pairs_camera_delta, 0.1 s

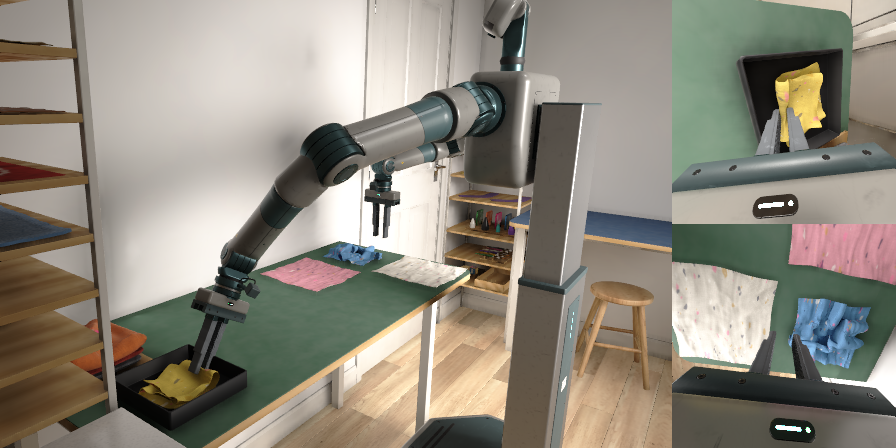R 167 36 1964, -2 97 24, -80 -16 58, 30. L -300 314 1143, -31 93 -18, -51 -33 -80, 13. Base. Camera 1396, 2 -97 -24

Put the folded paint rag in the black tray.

R: position x=+0 y=+0 z=+0 rotation rx=-0.1 ry=+0.0 rz=+0.0 | L: position x=+1 y=+0 z=+2 rotation rx=+3.4 ry=+0.7 rz=-2.6 grip=+11 | base forward=+0 left=+0 turn_left=+0.0
